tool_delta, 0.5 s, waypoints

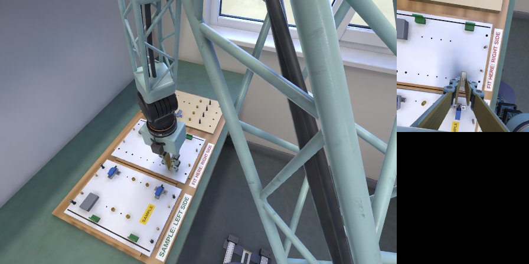R -108 678 381, 0 100 0, 93 0 -38, 15. Camera 750, 0 78 63, 100 0 0

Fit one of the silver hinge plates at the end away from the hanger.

R500500520501500500485
